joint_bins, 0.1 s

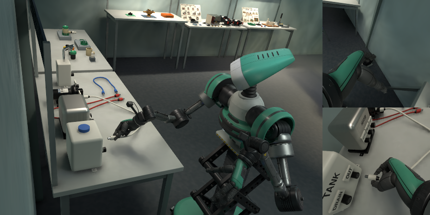R joints 48 12 -26 90 -8 -98 130, 660 -195 72, 69 22 -69, -3 -95 -32, 7, tips 14 31 124, 15 61 125, 7 45 63, -10 44 55, -22 42 50. L joints 18 47 23 134 39 -101 105, 480 372 227, 67 -42 -61, -33 -91 26, 96, tips 15 12 123, 21 -106 124, 4 -106 125, -13 -107 122, -28 -104 102. Torso joints 235. Base. Camera 1039 951 918, -42 -78 -47, -90 41 13

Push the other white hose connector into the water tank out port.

131 128 125 123 129 129 133 0 128 128 128 128 128 128 128 128 128 128 128 128 128 128 128 127 128 128 128 128 128 128 255 128 128 128 128 128 128 128 128 128 128 128 128 128 128 128 129 128 128 128
